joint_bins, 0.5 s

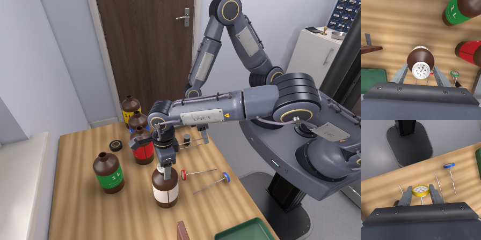R joints -2 35 -15 119 9 36 0, 349 -188 109, -16 32 -93, 31 91 26, 43. L joints -25 66 3 52 -23 71 31, 592 -49 196, 4 0 -100, -9 -100 0, 68. Torso joints 495. Camera 714 366 764, -31 -70 -64, -91 40 0

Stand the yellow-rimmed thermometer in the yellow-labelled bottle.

168 100 130 87 165 212 127 63 117 102 131 151 134 124 144 147 128
